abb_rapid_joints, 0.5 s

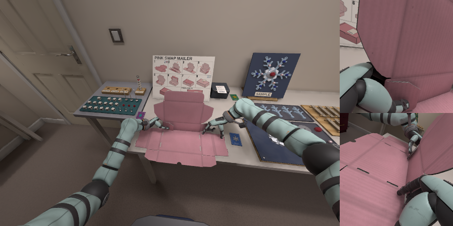R joints 68 46 -59 60 142 -87 -30, 549 -172 12, -33 7 -94, 21 98 0, 59, tips 13 -11 102, 13 86 105, 5 37 63. L joints 34 13 -2 82 88 -70 33, 575 69 28, -15 -87 -47, -98 17 -1, 9, tips 13 -29 104, 18 -51 105, 4 -50 105. Torso joints 192. Base. Camera 178 10 534, 70 8 -71, 10 -99 -2
T_ROB_R: MoveAbsJ [68.1,45.9,-59.1,60.3,141.9,-86.9,-30.4], vmax, fine, tool0;
T_ROB_R: g_MoveTo 59.1;
T_ROB_R: Set_thumb [12.7,-10.6,102.5];
T_ROB_R: Set_index [13.1,85.5,104.9];
T_ROB_R: Set_middle [5.1,36.6,62.7];
T_ROB_L: MoveAbsJ [34.2,13.0,-1.7,81.6,88.0,-70.4,32.5], vmax, fine, tool0;
T_ROB_L: g_MoveTo 8.6;
T_ROB_L: Set_thumb [13.0,-29.0,103.9];
T_ROB_L: Set_index [17.8,-50.7,105.2];
T_ROB_L: Set_middle [3.8,-49.8,104.6];
Set_torso [192.4];
Set_base [0.0,0.0,0.0];

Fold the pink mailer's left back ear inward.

T_ROB_R: MoveAbsJ [67.3,45.5,-59.2,59.8,141.4,-86.2,-31.0], vmax, fine, tool0;
T_ROB_R: g_MoveTo 43.8;
T_ROB_R: Set_thumb [12.5,-4.9,103.4];
T_ROB_R: Set_index [11.0,73.7,106.7];
T_ROB_R: Set_middle [5.2,36.6,62.8];
T_ROB_L: MoveAbsJ [33.9,19.6,1.5,81.2,96.7,-75.0,31.9], vmax, fine, tool0;
T_ROB_L: g_MoveTo 18.4;
T_ROB_L: Set_thumb [12.9,-21.9,103.8];
T_ROB_L: Set_index [17.9,-57.2,105.3];
T_ROB_L: Set_middle [3.8,-56.9,104.6];
Set_base [0.1,0.0,0.0];
